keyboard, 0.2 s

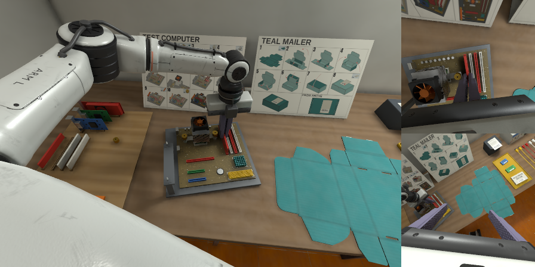R 320 138 110, 14 91 40, 71 19 -68, 128. L 84 475 398, 0 100 1, 99 -1 13, 5. Base. Camera 528, 0 77 64, 100 0 0

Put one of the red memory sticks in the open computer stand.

L> f2 x5
